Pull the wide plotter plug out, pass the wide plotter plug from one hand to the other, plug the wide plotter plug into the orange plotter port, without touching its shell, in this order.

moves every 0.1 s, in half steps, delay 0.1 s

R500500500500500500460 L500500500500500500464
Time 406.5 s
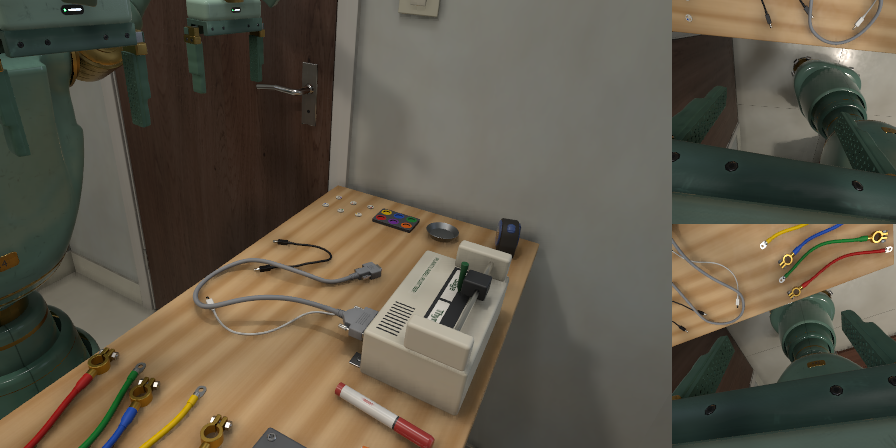C530 R442543362500600500440500420110e382495321 L459550447500600499439499421110e426488512

R508506503502500496460 L507504491
R523516510507502487460 L522510478500498498500
R542532516512504479460 L542518459
R560546520515506472500 L560526443498496498500
R571552523517506466500 L570532434498496496500
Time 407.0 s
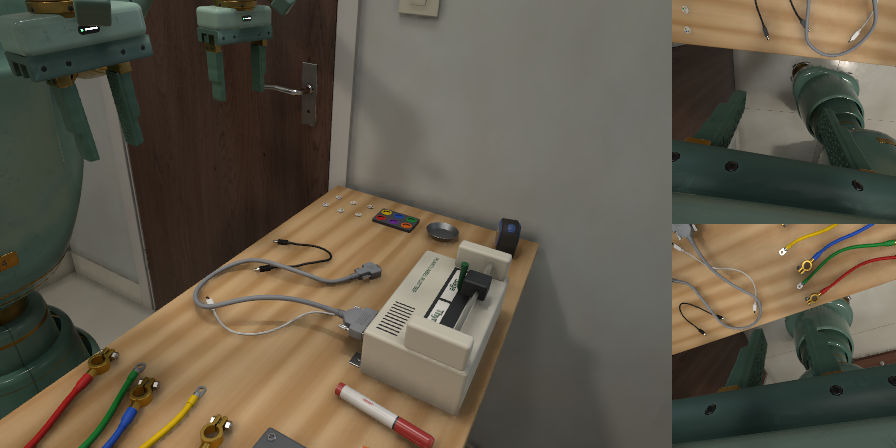C530 R448548364511599506439511422030e383499319 L466553441500600499440500420074e432487507

R573550525518506464500 L570534434497496494500
R569550527520506464500 L567532433497496494500
R569550527520506464500 L569530432495496494500e563510433
R571550525520504464500 L571532430495496494500e566526439
R573548525520504464500 L571534432495496494500e564536441
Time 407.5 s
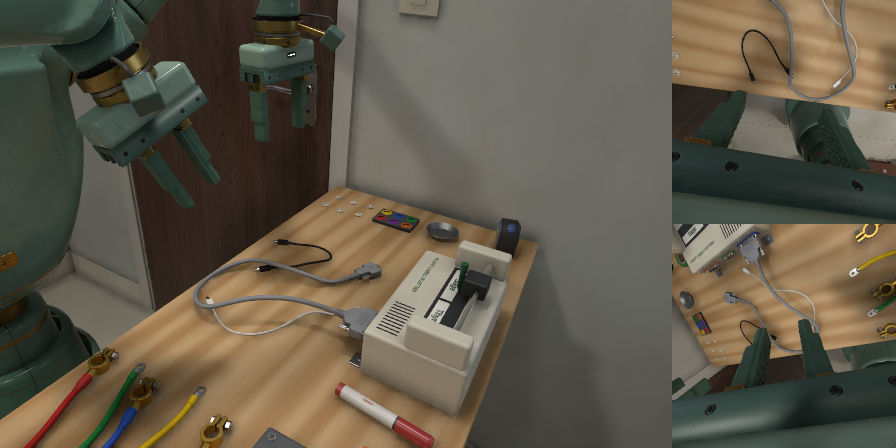C530 R468562371542588521443544430030e388517314 L485562423503600498444500417074e451486488

R571548525520504464500 L569532432495496494500e558540442
R569546525521506466500 L567530433496496496500e556546440
R567546525521506466500 L567532433496496496500e552554444
R567546525522504463500 L567532433495494494500e548558441
R561542522521502468500 L562530439e538552440
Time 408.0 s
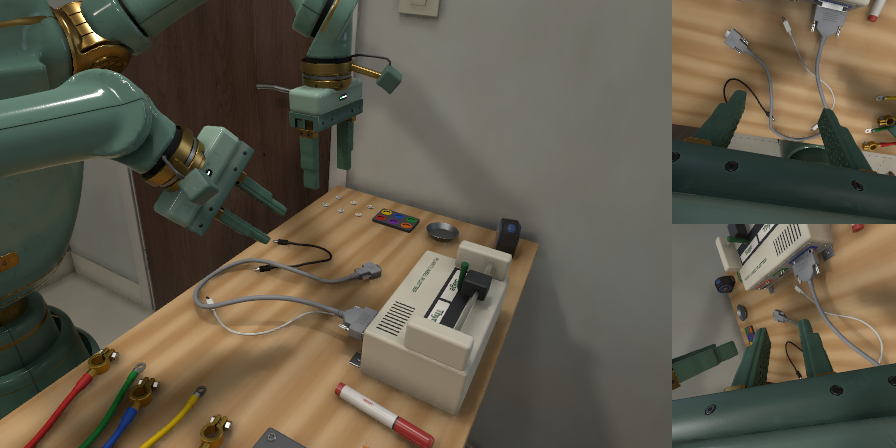C530 R487575378568565534459572444030e392538315 L504571405506600496448500415074e467497470

R550536519517502472500 L553524446496496496500e527542447
R540528516512502479500 L540518458e516530458
R529518511508502483500 L529512471498498496500e509518467
R517510506505502489500 L518506484e504510481
hold
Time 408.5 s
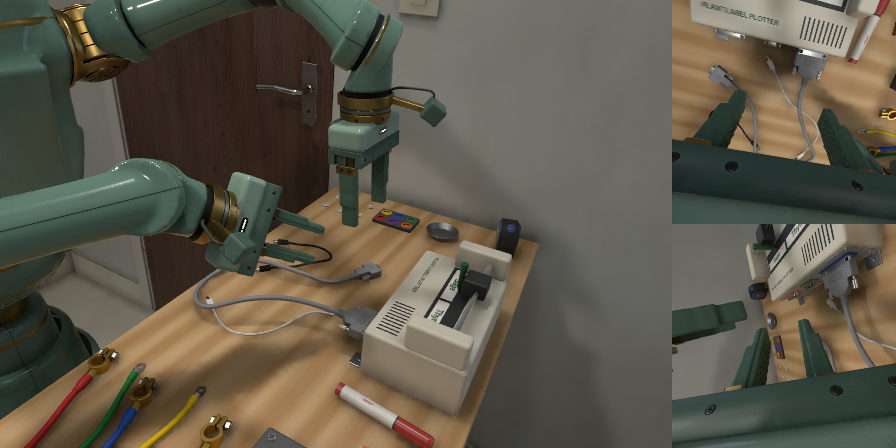C530 R499583383580545540474585455030e393557322 L516577393508600495451500413074e474508455

hold
hold
hold
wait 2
L498496500
hold
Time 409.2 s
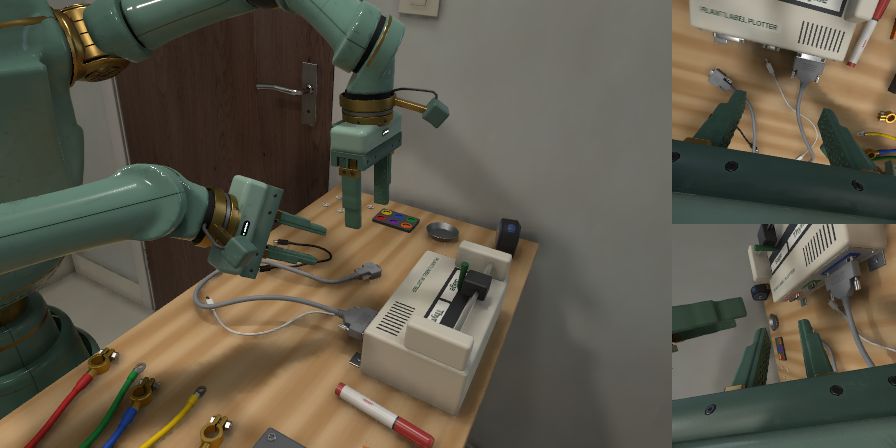C530 R499583383580545539474585455030e393558323 L517577393509599495451500413074e474508456

hold
hold
R500504500502500500500 L500506500
R500518500e504520496 L500520500e497498490
R500536500e507536489 L500536500e497504486
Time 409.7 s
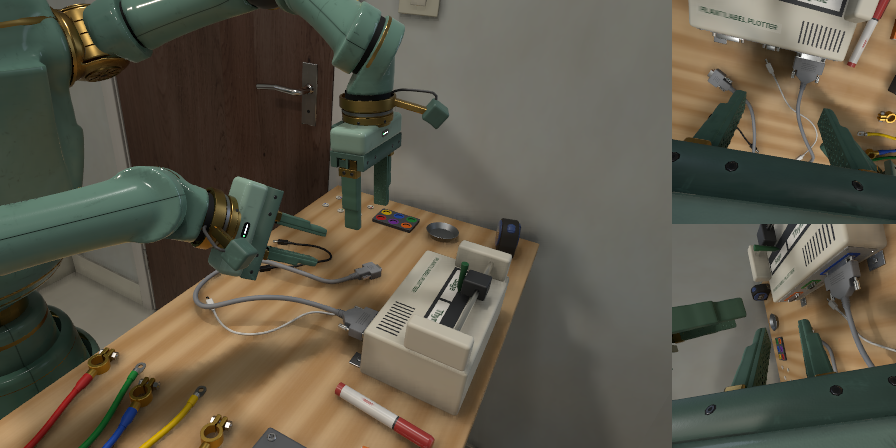C530 R499585383580545540474586456030e394559322 L517579393509599495451500413074e474508455

R500550498e509546487 L502548498e501518488
R502552498e509548489 L502550500e505524489
R500544500e509546489 L498542500e505526493
R498538502500500500500e509544487 L498538502e506526495
R498538500e509546487 L498538502e506528497
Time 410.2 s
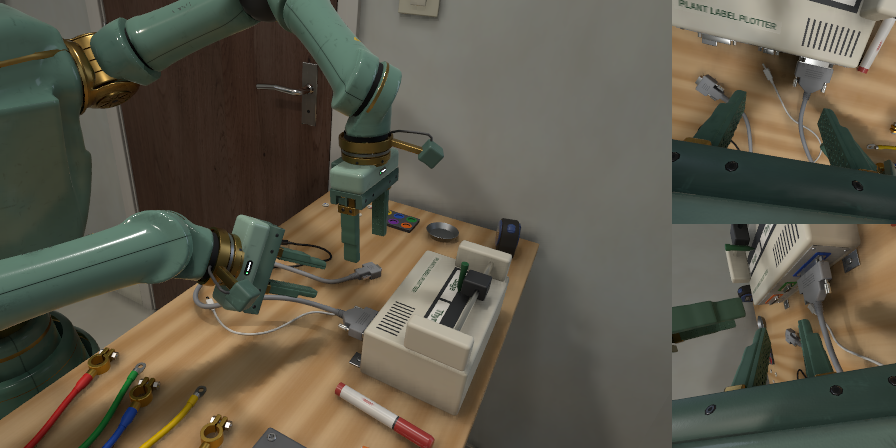C530 R500599382580545540474586456030e396572319 L517592393509599495451500413074e475514453

R498536500e509544487 L500536500e506528497
R498532502e511542487 L500532500e504524498
R498530502e513542487 L498528502e502522498
R498522500e512536485 L496520502e500518502
R498504500 L496506502e498506500
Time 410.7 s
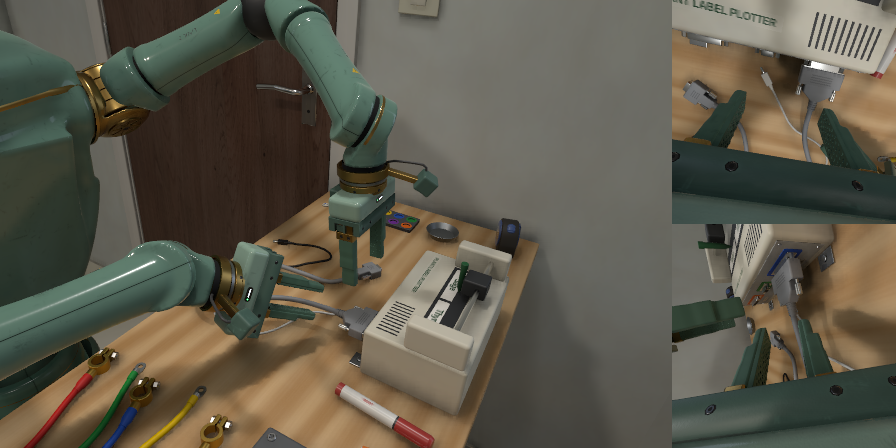C530 R499607382580545540474586456030e398582316 L517601393509599495450500413074e476519452

R498496502498500498500 L498496502
L498494500500500498500
R498502502500500500500
hold
R500502500
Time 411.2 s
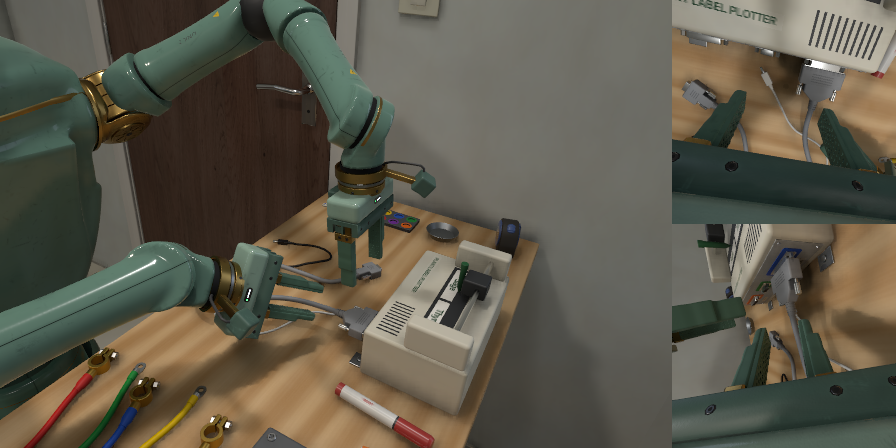C530 R499607383580545540475586455030e399584315 L517601393509599495450500413074e475520453

R509512505
R521524510
R526530513
R526526515
R524518514502498500500
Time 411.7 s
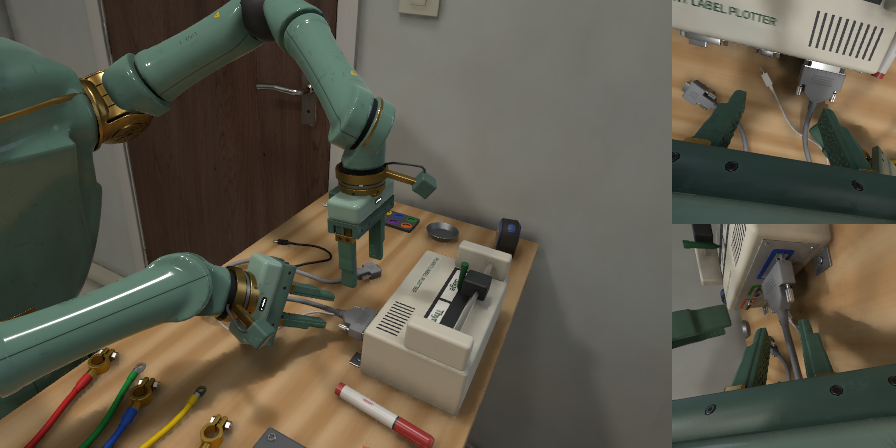C530 R504613385580545540475586455030e401586319 L517601393509599495450500413074e475520452

R521514510
R517510506
R511506507
hold
R500500502
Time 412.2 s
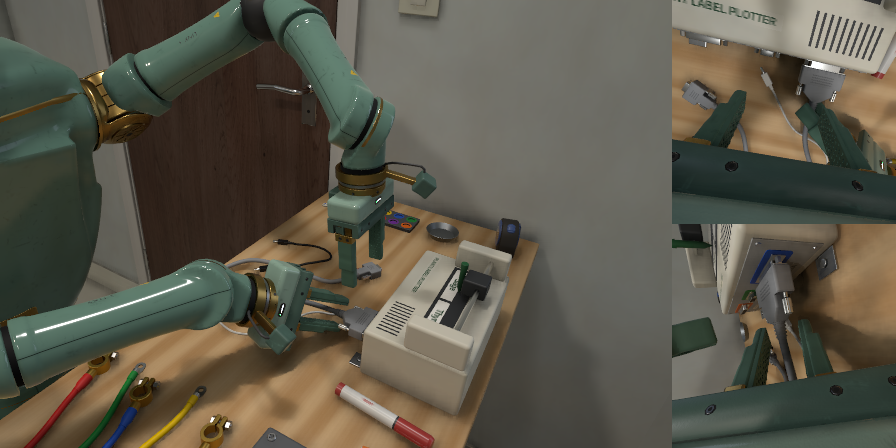C530 R509616387580544541475586456030e404586326 L517601393509599495450500413074e475520452

hold
R498500500500502500470
hold
hold
hold
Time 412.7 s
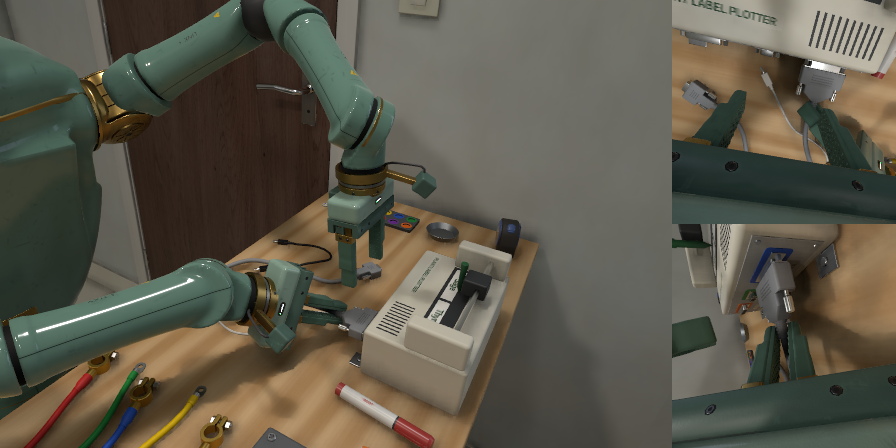C530 R509616387580544540475586456010e404586326 L517601393509599495450500413074e475520452

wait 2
R494502499500492500500 L498500500
R490502501500490500500 Le505508506
R491500511498504502500 L496502498
R492498523500516502500 L494502497e507512505
R488498517502502502500 L493504495e508514503
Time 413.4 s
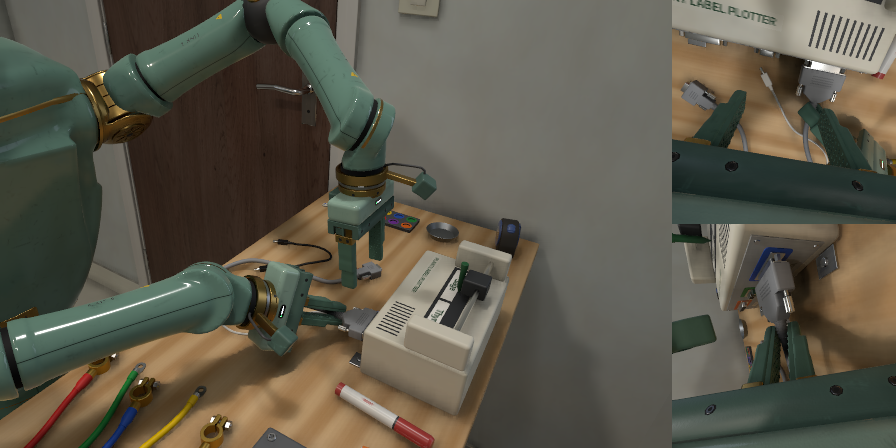C530 R509616388581545539474586455010e404588327 L516601393509599495450500413074e476522453

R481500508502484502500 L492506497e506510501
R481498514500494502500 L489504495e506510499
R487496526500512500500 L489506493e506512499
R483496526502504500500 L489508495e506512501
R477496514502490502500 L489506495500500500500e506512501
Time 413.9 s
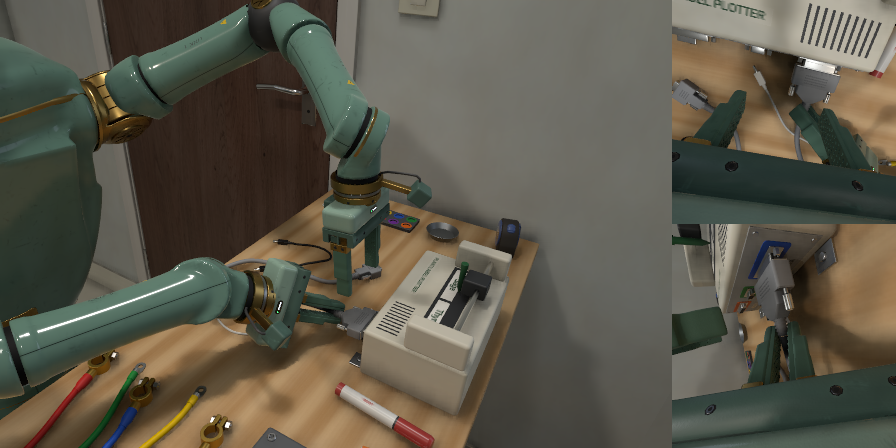C530 R508616390582544537474586456010e403589327 L515604391509599495450500413074e478525454

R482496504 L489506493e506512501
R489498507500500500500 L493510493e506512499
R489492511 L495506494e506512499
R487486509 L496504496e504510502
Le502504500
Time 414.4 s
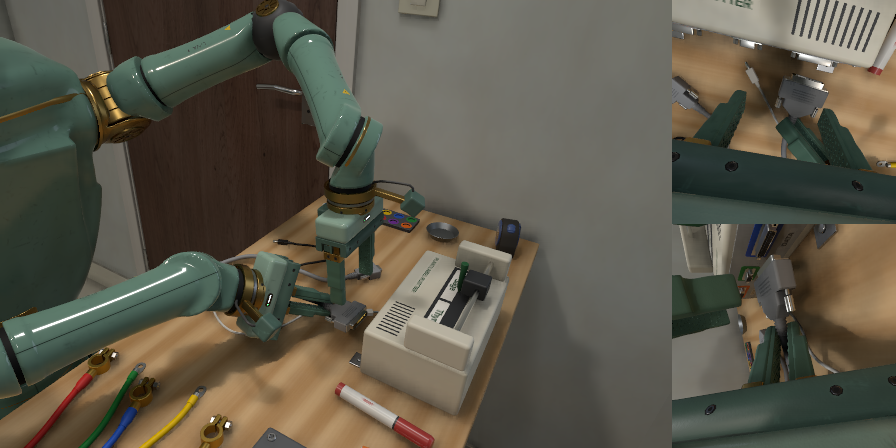C530 R504615392580545540475586455009e403588325 L513606389509599495451500413074e479527454

R498496502
hold
hold
R498498500
hold
L496504496504498502496e503504488
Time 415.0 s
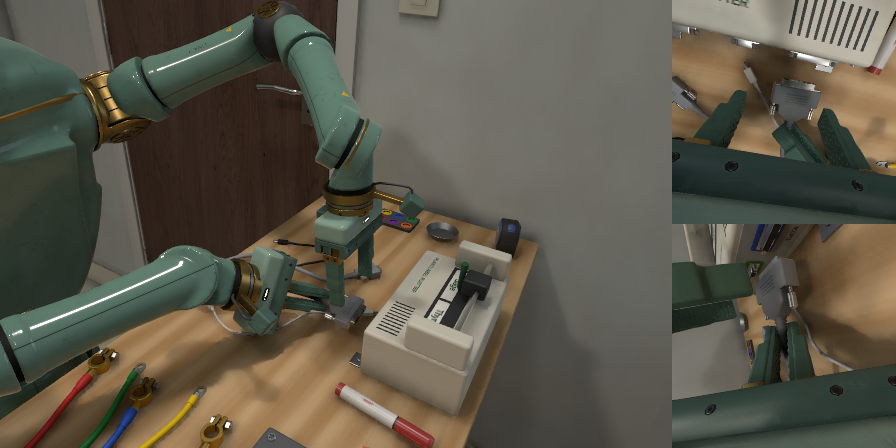C530 R503614393580545540475586455009e403588325 L513606389509599495451500413074e479528454

L493518491512498503500e509516467
L493528487519498504500e513528452
L493532487521496504500e511528449
L493530491516496502500e510528459
L494526497508498501500e508526479
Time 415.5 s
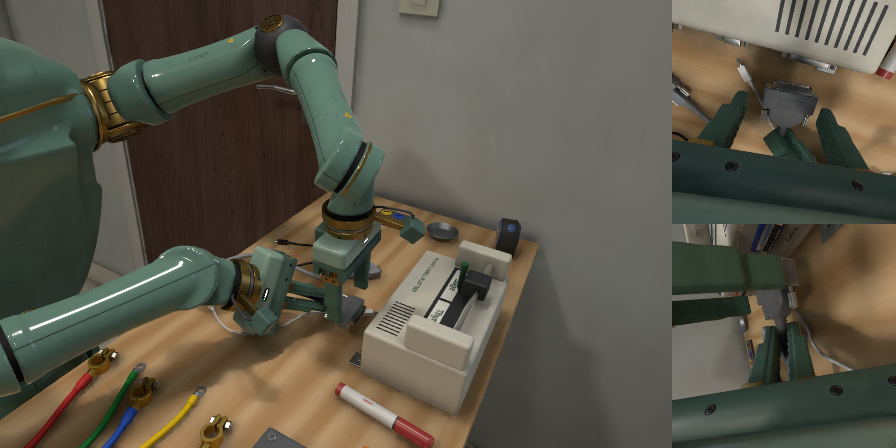C530 R503614393580544540475586455009e402588325 L511612386506599509453511412070e482534443

L498522502504500502500e506520497
L500514502e506518499
L500508502e504512502
Le503508506
L498500500
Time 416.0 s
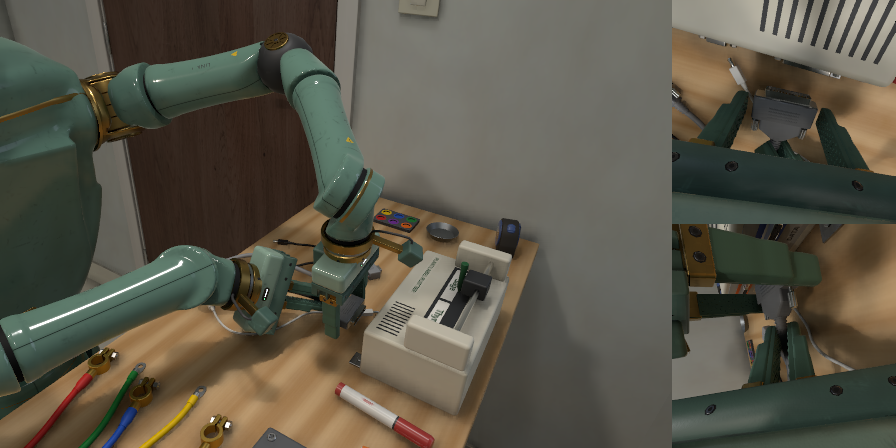C530 R503614393580544540475586455009e403588325 L511617386505599512453513413070e483538442

hold
L498498500500500498460
L498498500500500498460
L498498502500500500460
L498500500500500500490
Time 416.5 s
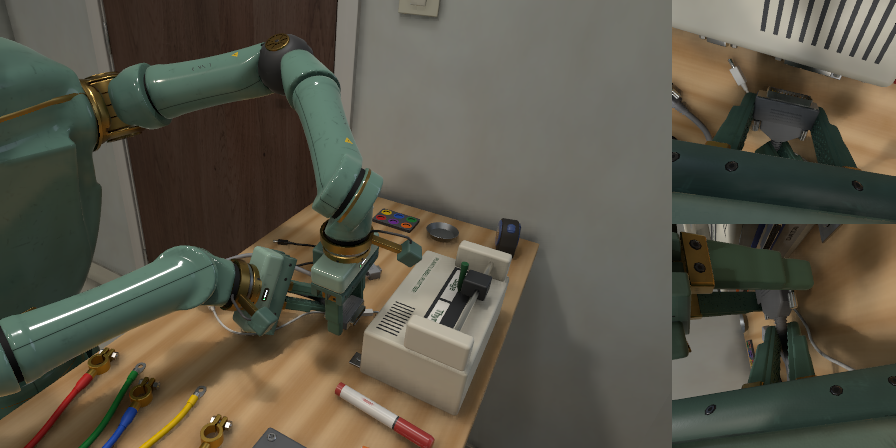C530 R503614393580545540475586455009e402588325 L511617386506599512453514413054e483538443

L498500500500500500490
L498500500500500500490
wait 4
R500498500500500498521
hold
hold
hold
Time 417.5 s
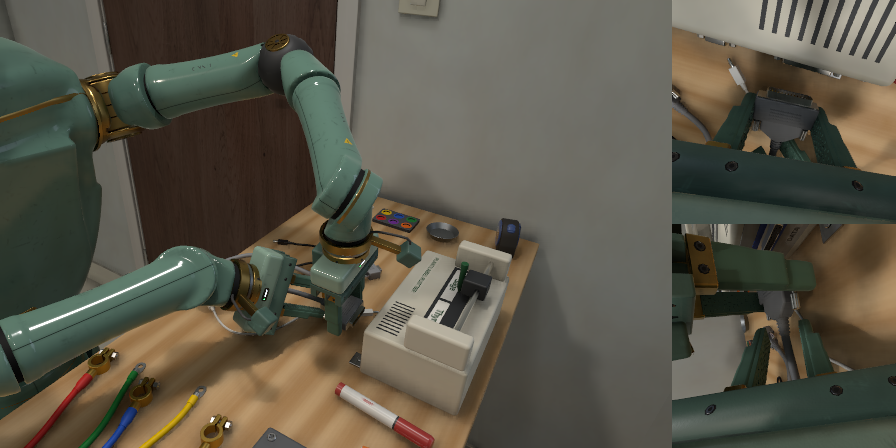C530 R503614393580544540475586455030e402588325 L511617386506599512453513413054e483538443

R492496499
R483490494
R470482485 L503496508498500500500
R458474480 L510498519
R454466481 L522500534496500502500
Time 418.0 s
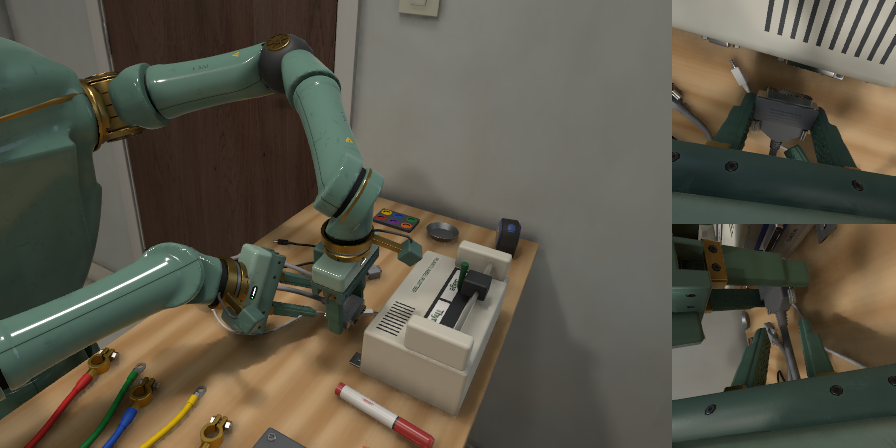C530 R498612390580544540475586455030e401588321 L512617387506599511453513413054e483538443

R456458484 L531500549494500503500
R463458490 L534500557492498503500
R469462493 L534498559492500503500
R475468493 L536498559492500503500
R481476496 L538500556494500503500
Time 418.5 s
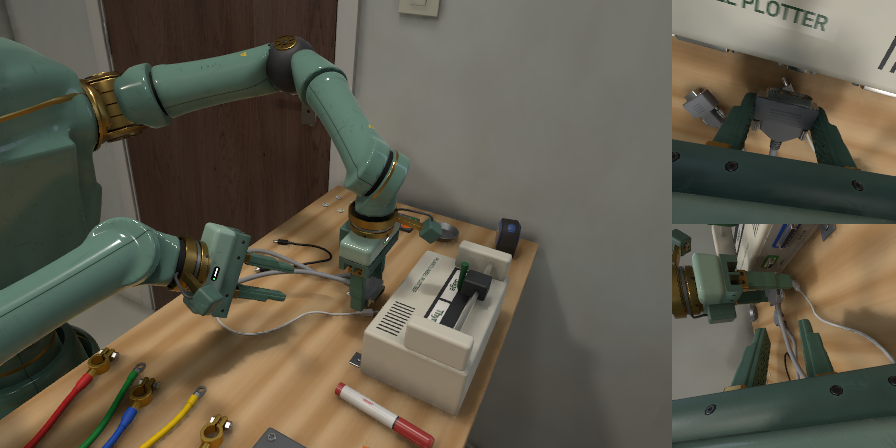C530 R487601386580544540475586455030e396584309 L522618403502600504453505412054e484542459

R490486499 L537500550494500503500
R496494498 L535500543494500503500
L529498531496500500500
L522498522498500500500e501514510
L511498513
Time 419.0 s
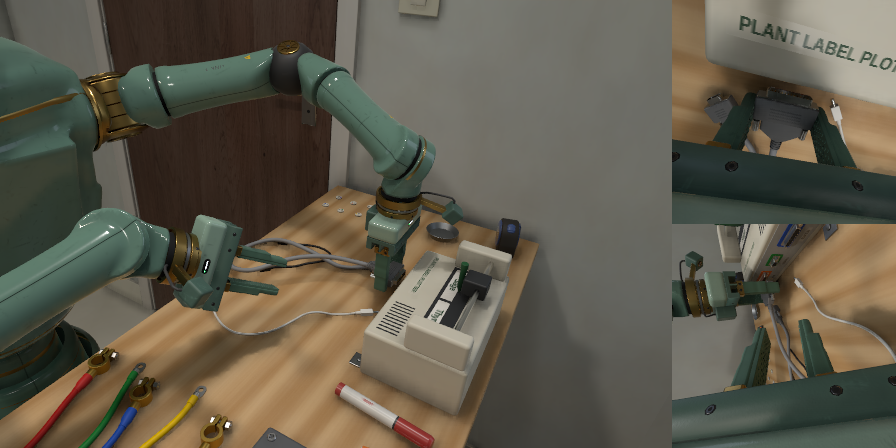C530 R486599386580544540475586455030e395582308 L531618413500600500453500412054e484545465

L505500506
hold
L498498500
hold
hold
hold
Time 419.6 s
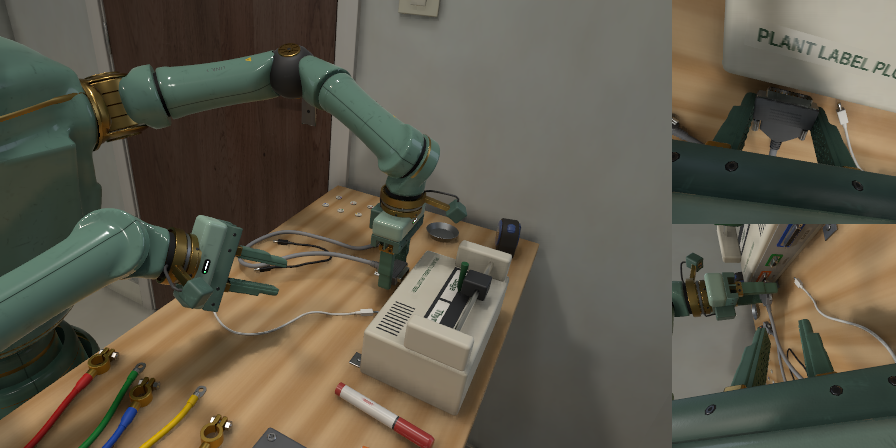C530 R486599386580544540475586455030e395582309 L531618414500600500453500412054e484546465

R498496500
hold
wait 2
L502498498
L506498495
L508498495
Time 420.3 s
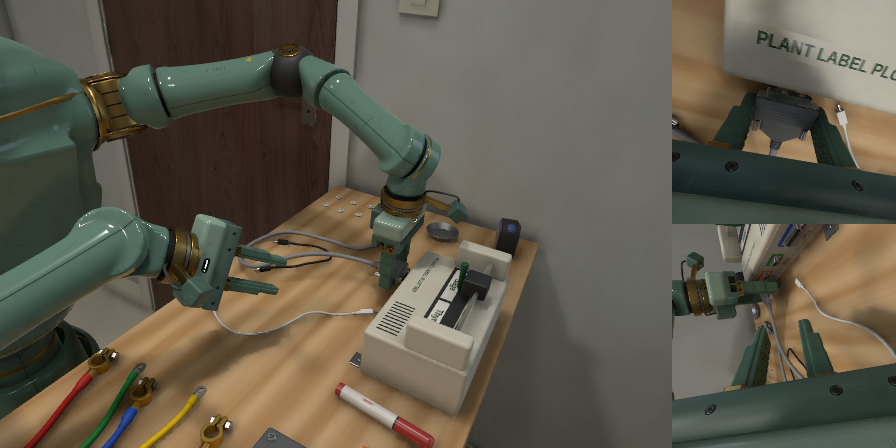C530 R486599386580544540475586455030e395582308 L532618414500600500453500412054e484546464

L508498495
L508498495
L509498493498498498500
L513498491498494498500
R500500500 L515498488500492498500
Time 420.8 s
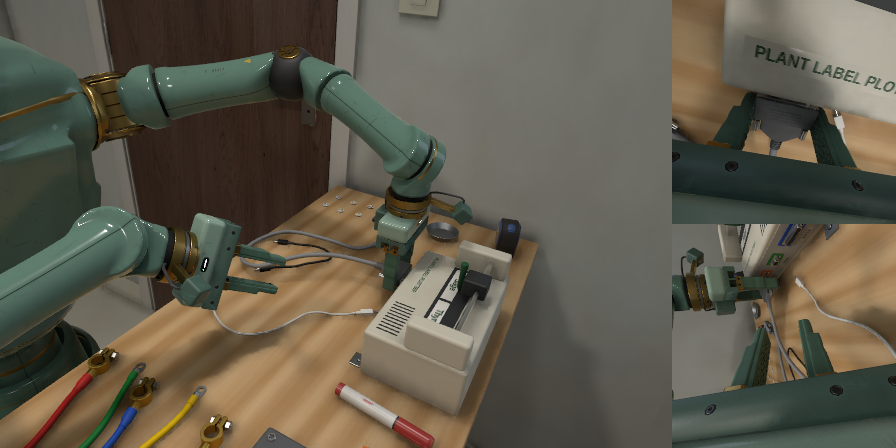C530 R486598386580544540475586455030e395582308 L533618413500600500455500411054e484546462

L517498490498502498500
R502502500 L519498492498514496500
R504502498 L519498490498508496500
R504502498 L519498488498496496500
R502502500 L515498490498492496500
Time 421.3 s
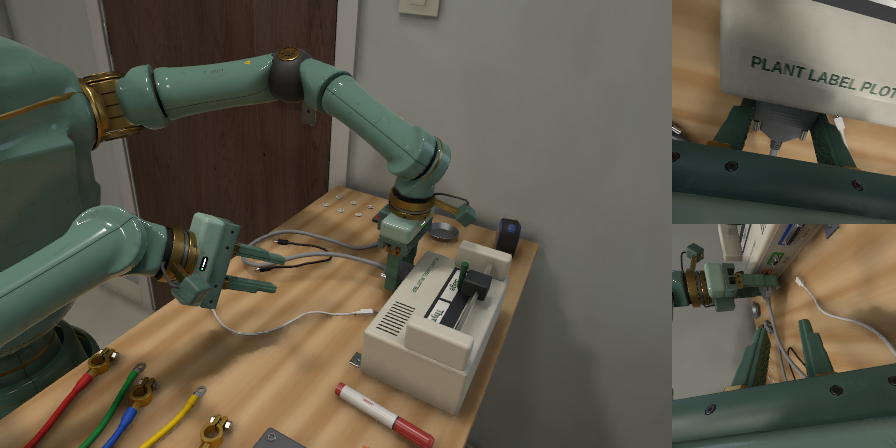C530 R486598386580544540475586455030e395582308 L534618413499600501452500412054e485546460

hold
hold
R504502498
L513498491
L509498493
L504498496
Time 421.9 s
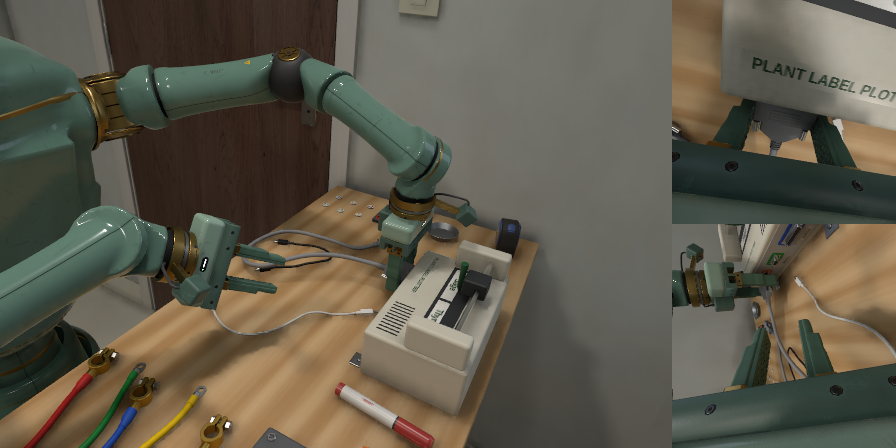C530 R486599386580544540475586455030e395582309 L534618412499600501453500412054e485546460

L500498498
L498498498
L498498498
R498498500
hold
hold
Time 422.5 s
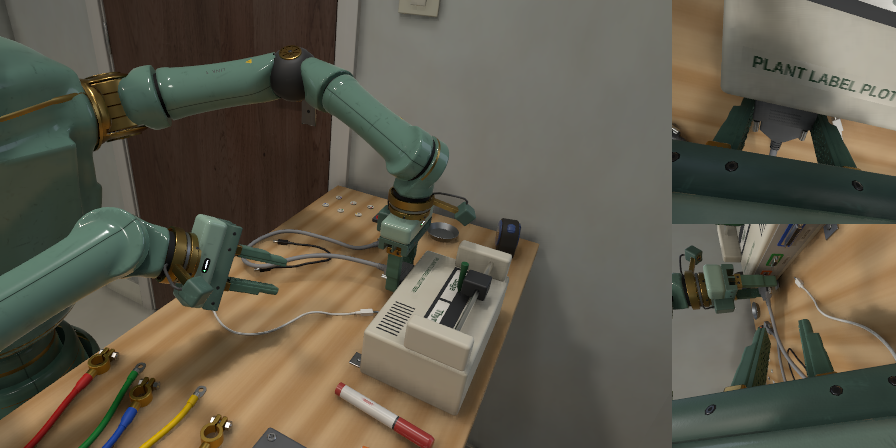C530 R486599386580544540475586455030e395582308 L534618412501600500453500412054e484546462

L496498500
L494498501
hold
hold
hold
L496498500500500500520
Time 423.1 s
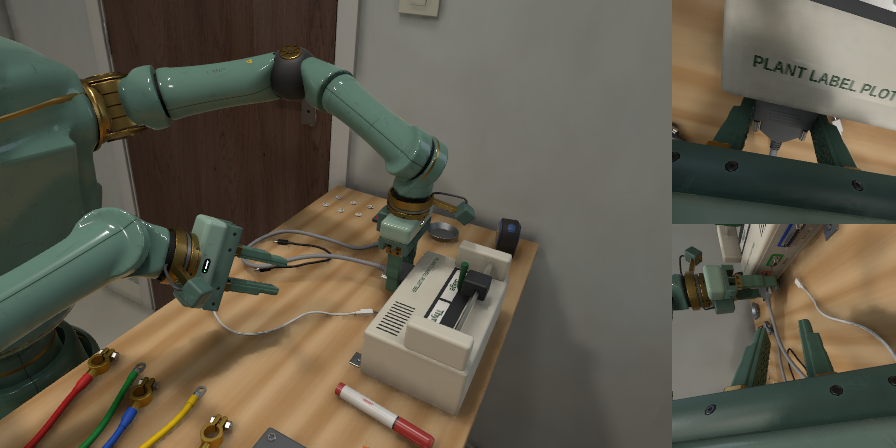C530 R486599386580544540475586455030e395582308 L534618412501600500453500412054e484546462

L498498500
hold
L500496500
L498484500
R498498500 L496468502
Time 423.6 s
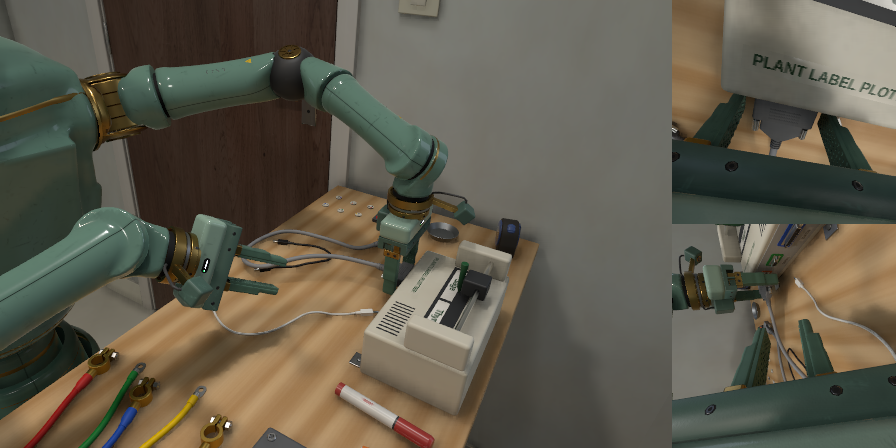C530 R486599386580544540475586455030e395582308 L534617412501600500453500412074e484546462

L492450505
L490436505
L487432507
L485434508e490476515
L488446505e493486511
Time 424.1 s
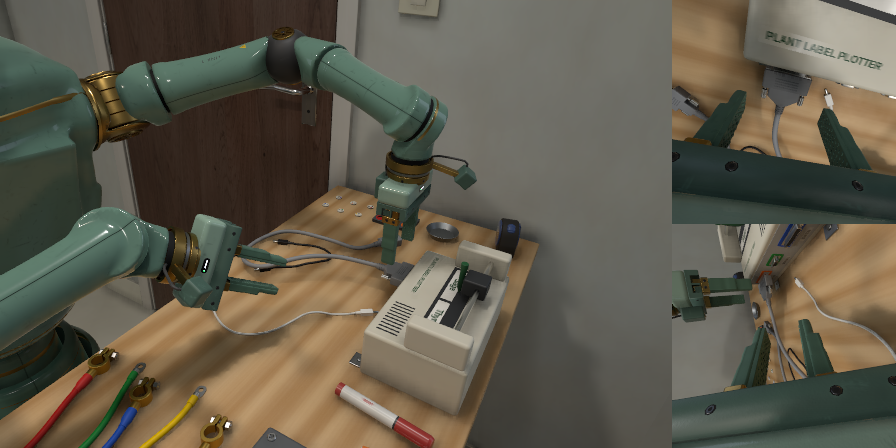C530 R486599386580544540475586455030e395582308 L532602414501600499453500412074e482539465

L492460505e494486505
L494480503e498492500
hold
hold
hold
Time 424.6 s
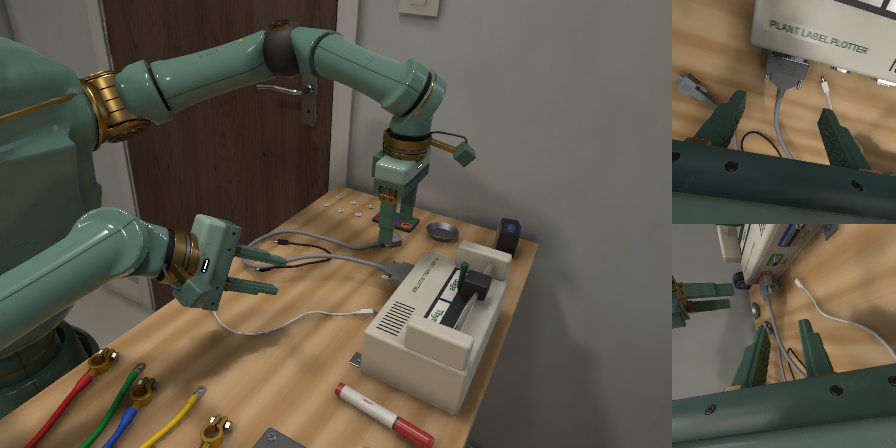C530 R486599386580544540475586455030e395582308 L530595414501600500453500412074e481536467

hold
hold
hold
hold
hold
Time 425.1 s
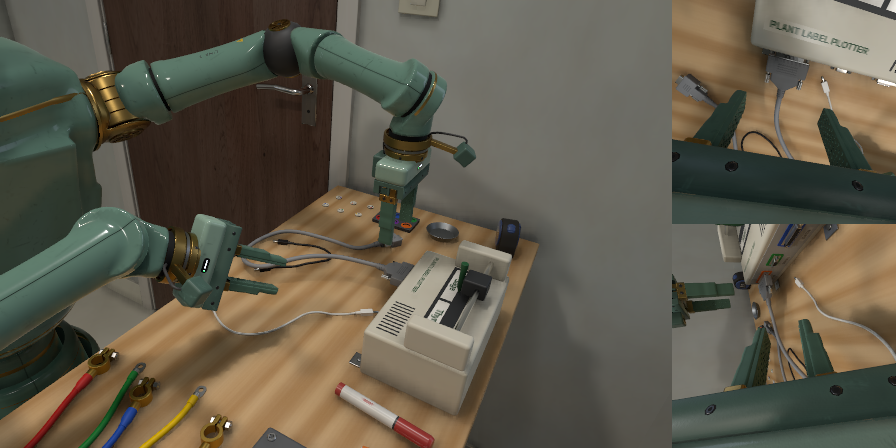C530 R486599386580544540475586455030e395582308 L530595414501600500453500412074e481536467

hold
hold
hold
hold
hold
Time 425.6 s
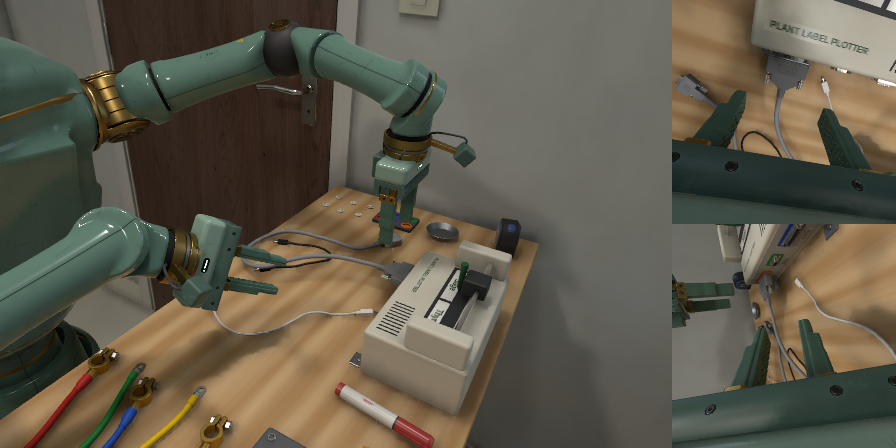C530 R486599386580544540475586455030e395582308 L530595414501600500453500412074e481536467

done
